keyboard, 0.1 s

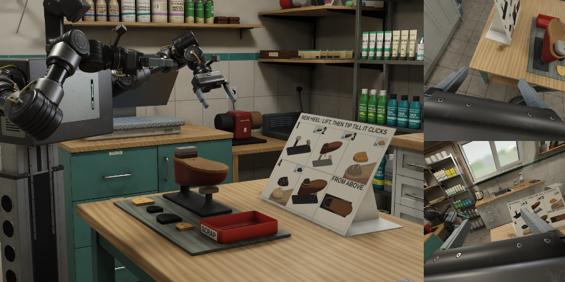R -147 32 1710, 92 7 40, 39 10 -92, 110. L 28 186 2074, 44 73 -52, -83 10 -55, 110. Camera 466, 0 16 99, 100 0 0

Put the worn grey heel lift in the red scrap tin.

R> d2 f7 j1 x24
